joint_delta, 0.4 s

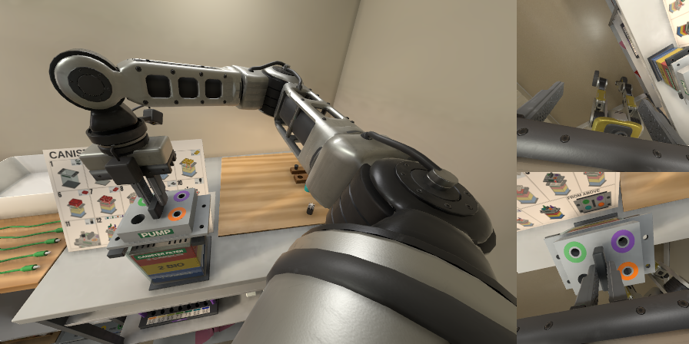R joints 100 41 -84 112 102 -99 116, 391 -142 256, 0 -1 -100, -70 -71 0, 14. L joints 148 40 -115 101 134 -98 54, 363 178 417, 0 0 -100, 0 -100 0, 110. Torso joints 469. Base. Head -54 38. Camera 91 -70 505, 46 -64 -61, -81 -59 0

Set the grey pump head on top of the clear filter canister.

R486482492485481512500486 L500501500501500500500500 B500500500 E500500
